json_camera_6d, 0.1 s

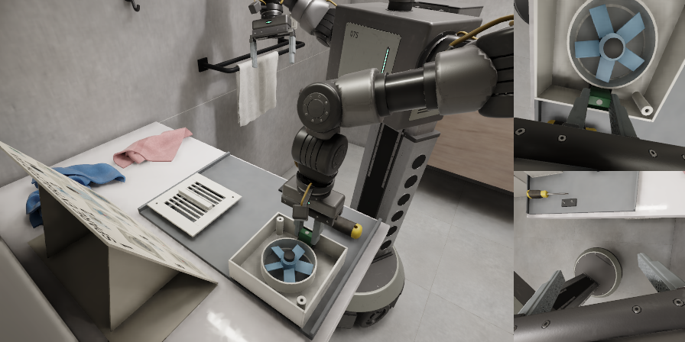R 49 -336 893, 4 98 18, -92 -4 40, 110. L 106 132 616, 0 81 58, -79 -36 50, 29. Base. Camera 527, 0 -81 -59
{"right": {"position": [0.049, -0.336, 0.893], "rotation": [-0.402, 0.176, -0.899, -0.915, -0.039, 0.401], "gripper": 0.110}, "left": {"position": [0.106, 0.132, 0.616], "rotation": [-0.613, 0.459, -0.643, -0.790, -0.358, 0.498], "gripper": 0.029}, "base": [0.000, 0.000, 0.000]}

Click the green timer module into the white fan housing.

{"right": {"position": [0.048, -0.335, 0.892], "rotation": [-0.402, 0.178, -0.898, -0.915, -0.039, 0.402], "gripper": 0.110}, "left": {"position": [0.106, 0.141, 0.622], "rotation": [-0.613, 0.465, -0.639, -0.790, -0.359, 0.497], "gripper": 0.000}, "base": [0.000, 0.000, 0.000]}
